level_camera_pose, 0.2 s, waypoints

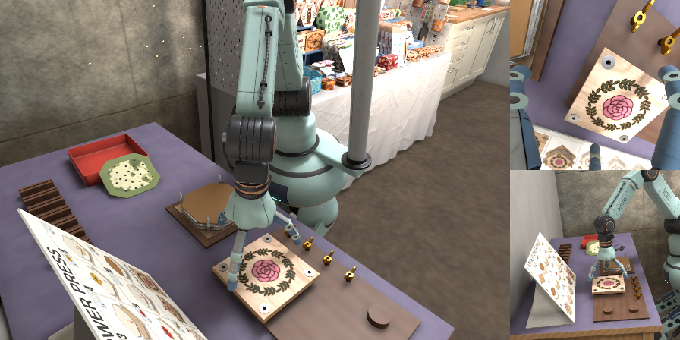R -2 503 480, 0 100 0, 66 0 -76, 142, tips 0 -98 137, 85 49 137, -85 49 136. Base. Camera 560, 1 54 84, 100 -1 0
R499626370500600500566500424142t500500500i500500500m500500500 B500500500

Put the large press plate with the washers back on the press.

R499630370t500501500
